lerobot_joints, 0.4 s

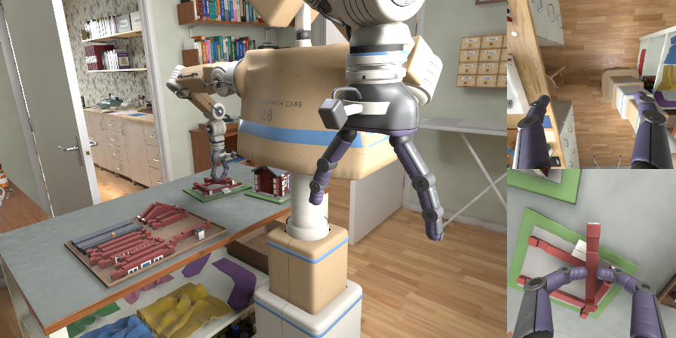R joints -9 92 -130 96 48 -2 69, -148 -583 71, -1 0 -100, 96 29 -1, 10, tips 0 -14 130, 0 13 130. L joints 128 -12 110 84 84 38 -67, 408 391 398, 0 0 -100, 0 -100 0, 126, tips 0 75 146, 0 -74 147. Torso joints 627. Base. Camera 769 570 575, -67 -68 -30, -70 71 -5
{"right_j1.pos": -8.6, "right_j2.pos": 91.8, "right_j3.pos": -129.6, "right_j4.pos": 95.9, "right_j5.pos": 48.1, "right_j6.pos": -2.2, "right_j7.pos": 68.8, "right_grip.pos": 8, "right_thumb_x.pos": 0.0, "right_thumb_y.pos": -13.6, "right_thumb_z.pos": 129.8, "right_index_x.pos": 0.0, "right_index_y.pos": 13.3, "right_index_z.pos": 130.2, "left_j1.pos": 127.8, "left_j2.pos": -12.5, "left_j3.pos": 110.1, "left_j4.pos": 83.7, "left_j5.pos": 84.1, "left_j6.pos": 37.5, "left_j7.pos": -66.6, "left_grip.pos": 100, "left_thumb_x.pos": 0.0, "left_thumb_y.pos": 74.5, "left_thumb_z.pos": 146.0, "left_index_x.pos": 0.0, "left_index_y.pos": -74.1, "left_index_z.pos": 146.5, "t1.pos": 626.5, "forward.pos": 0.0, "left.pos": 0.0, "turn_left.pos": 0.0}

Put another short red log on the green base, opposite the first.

{"right_j1.pos": -39.6, "right_j2.pos": 71.9, "right_j3.pos": -121.0, "right_j4.pos": 60.3, "right_j5.pos": 67.9, "right_j6.pos": -3.8, "right_j7.pos": 110.0, "right_grip.pos": 0, "right_thumb_x.pos": 0.0, "right_thumb_y.pos": -2.1, "right_thumb_z.pos": 123.0, "right_index_x.pos": 0.0, "right_index_y.pos": -5.1, "right_index_z.pos": 118.7, "left_j1.pos": 127.4, "left_j2.pos": -12.6, "left_j3.pos": 110.0, "left_j4.pos": 84.0, "left_j5.pos": 83.8, "left_j6.pos": 37.1, "left_j7.pos": -67.0, "left_grip.pos": 100, "left_thumb_x.pos": 0.0, "left_thumb_y.pos": 74.5, "left_thumb_z.pos": 146.0, "left_index_x.pos": 0.0, "left_index_y.pos": -74.1, "left_index_z.pos": 146.5, "t1.pos": 629.1, "forward.pos": -0.1, "left.pos": 0.0, "turn_left.pos": 0.0}
